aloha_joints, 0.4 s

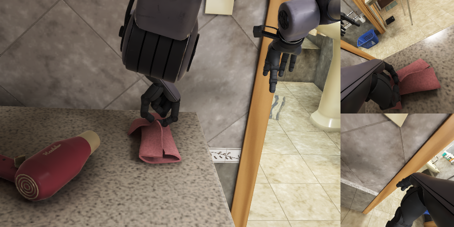R joints 38 -20 33 148 39 -153, 620 57 106, 0 0 -100, 100 0 0, 96, tips 15 -12 123, 26 105 124, 5 106 125, -16 106 122, -40 102 103. L joints 5 10 81 22 -81 -65, 396 337 49, -19 36 -92, -42 81 40, 0, tips 15 -46 108, 22 -61 109, 5 -45 63, -12 -43 56, -28 -40 51. Torso joints 705. Camera -462 206 506, 89 9 -44, 14 -99 8
[0.081, 0.182, 1.422, 0.392, -1.406, -1.139, 0.00, 0.015, -0.046, 0.108, 0.022, -0.061, 0.109, 0.005, -0.045, 0.063, -0.012, -0.043, 0.056, -0.028, -0.040, 0.051, 0.670, -0.344, 0.578, 2.577, 0.684, -2.677, 1.00, 0.015, -0.012, 0.123, 0.026, 0.105, 0.124, 0.005, 0.106, 0.125, -0.016, 0.106, 0.122, -0.040, 0.102, 0.103, 0.705]

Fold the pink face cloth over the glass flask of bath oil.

[0.129, 0.102, 1.308, 0.248, -1.370, -1.147, 0.00, 0.017, -0.052, 0.105, 0.022, -0.056, 0.107, 0.005, -0.044, 0.063, -0.012, -0.043, 0.056, -0.027, -0.040, 0.051, 0.670, -0.344, 0.577, 2.578, 0.683, -2.677, 1.00, 0.015, -0.012, 0.123, 0.026, 0.105, 0.124, 0.005, 0.106, 0.125, -0.016, 0.106, 0.122, -0.040, 0.102, 0.103, 0.705]
